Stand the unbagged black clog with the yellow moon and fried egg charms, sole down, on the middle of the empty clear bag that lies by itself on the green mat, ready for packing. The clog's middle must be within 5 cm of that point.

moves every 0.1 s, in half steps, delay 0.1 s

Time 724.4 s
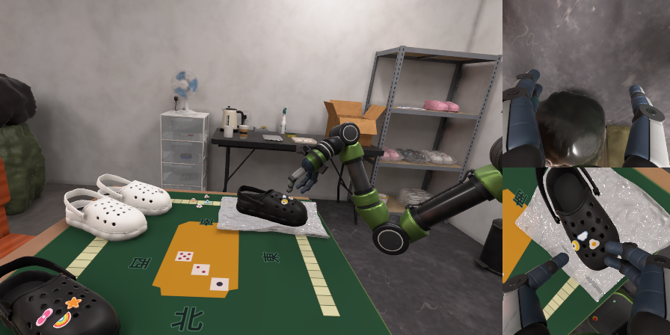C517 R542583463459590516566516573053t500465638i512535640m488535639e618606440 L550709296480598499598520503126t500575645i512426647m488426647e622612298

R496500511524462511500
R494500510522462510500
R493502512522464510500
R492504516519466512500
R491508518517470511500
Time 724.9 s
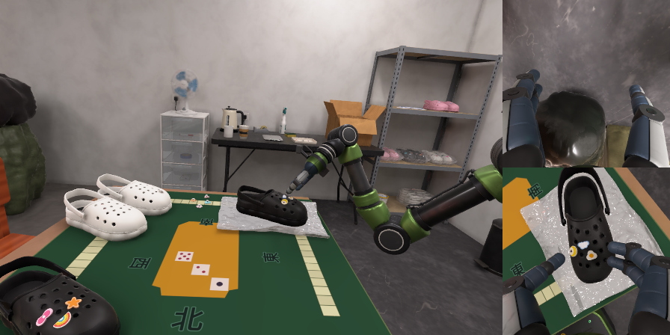C517 R540584466447583518541506591059t500461637i512538638m488537638e620607442 L550709296480598499598520503126t500575645i512426647m488426647e622612298

R492512516512480507500
R496512511
R499508504
hold
hold
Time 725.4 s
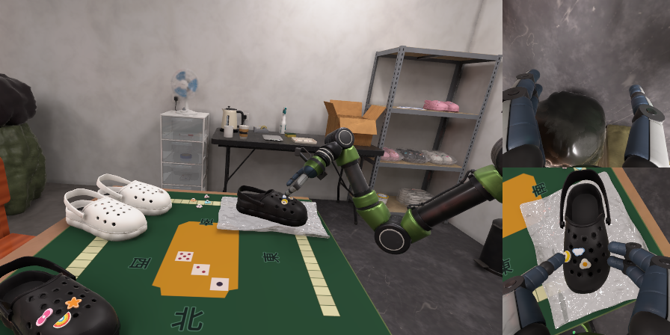C517 R538586469442580517530501595060t500461637i512538638m488537638e622607443 L550709296480598499598520503126t500575645i512426647m488426647e622612298

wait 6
R501500498
R501504498
R499508497497498501500
R498512499
R500512500
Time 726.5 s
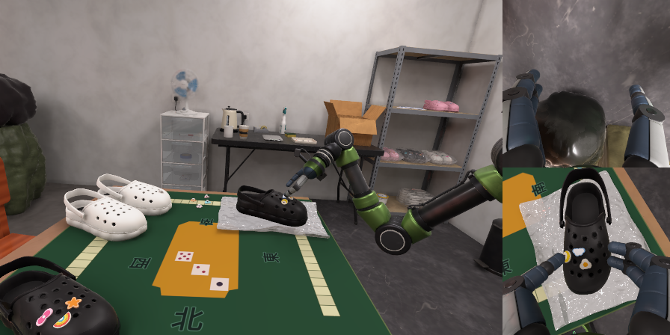C517 R538587468442580517530501595060t500461637i512538638m488537638e622608442 L550709296480598499598520503126t500575645i512426647m488426647e622612298

R500512500
R498510499
R498508499
hold
R501502498
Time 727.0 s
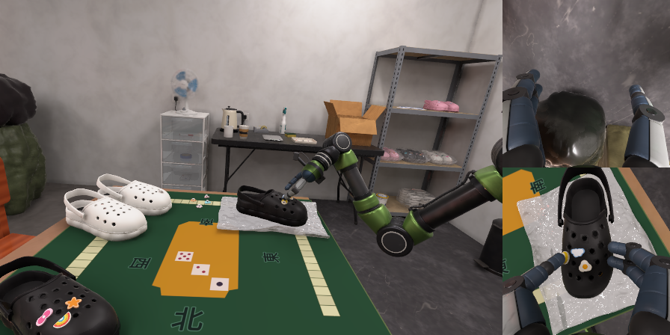C517 R537590469442580516529502596060t500461637i512538638m488537638e623609442 L550709296480598499598520503126t500575645i512426647m488426647e622612298

R503502499
R503502499
R503502499
hold
R501502498
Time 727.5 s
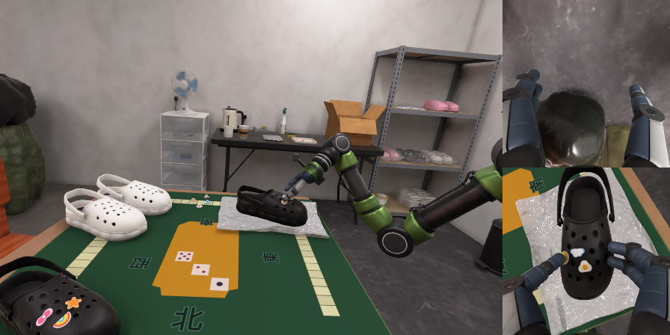C517 R537591469441579516529502596060t500461637i512538638m488537638e624609441 L550709296480598499598520503126t500575645i512426647m488426647e622612298

hold
R503502499
hold
R503502499
hold
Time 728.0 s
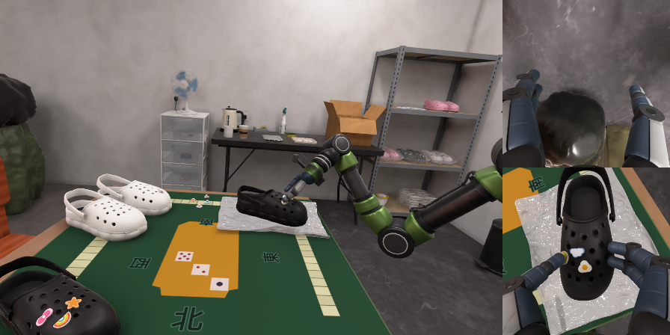C517 R537592469441579516529502596060t500461637i512538638m488538638e624609441 L550709296480598499598520503126t500575645i512426647m488426647e622612298

R501502498
R501504498t500501500
hold
R503504499
R503506499
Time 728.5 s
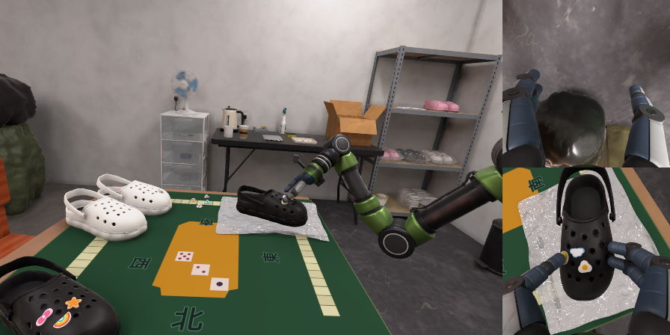C517 R537592468441579516529502596060t500461637i512538638m488538638e624609441 L550708296480598499598520503126t500575645i512426647m488426647e622612298

hold
Rm500498501
R500506500
Rt500500499
Rm500497501
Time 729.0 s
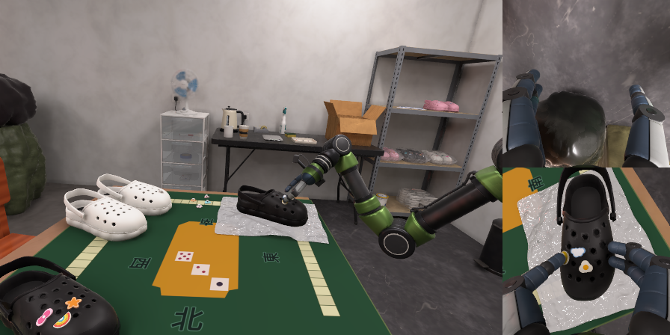C517 R537592469441579516529502596060t500461637i512538638m488539638e624610441 L550708296480598499598520503126t500575645i512426647m488426647e622612298

hold
Rm500496501
hold
Rt500501501m500495500
hold
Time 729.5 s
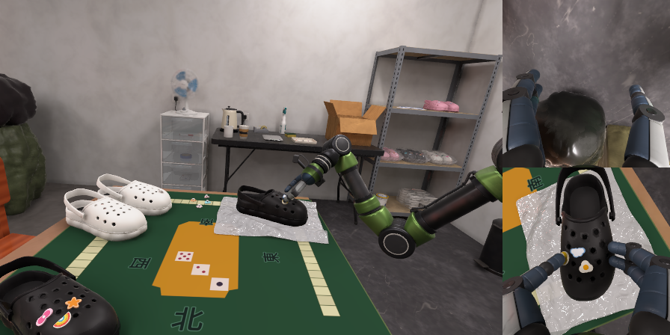C517 R537592469441579517529502596061t500461636i512538638m488540638e624610441 L550708296480598499598520503126t500575645i512426647m488426647e622612298

Rm500494500
R500506496500500500500m500493500
R500508496m500492500
R500508496500500500500m500491500
R500510496500500500500m500490499
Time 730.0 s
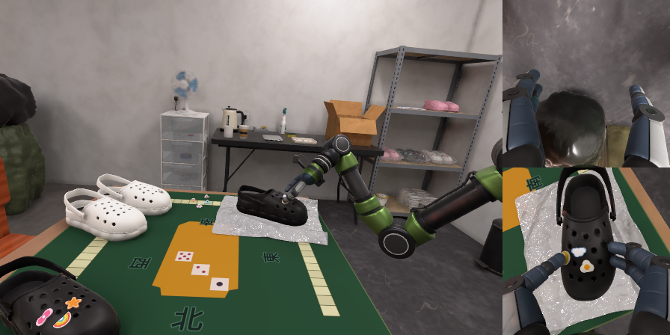C517 R537592469442579518529501596061t500462637i512538638m488541638e624610441 L550708296480598499598520503126t500575645i512426647m488426647e622612298

R500510496501500498500m500489499
Rm500488499
R500510496t500499500m500487499
R500512496500500500500m500486499
Rm500485498
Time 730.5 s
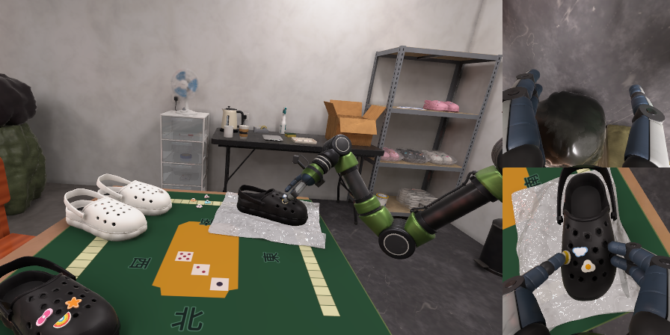C517 R537592469442579519530498596062t500461637i512538638m488542638e624610440 L550708296480598499598520503126t500575645i512426647m488426647e622612298

R498512493500500500500m500484498
R498512493498500499500t500501500m500483498
Rm500483498
Rm500482498
Rm500481498
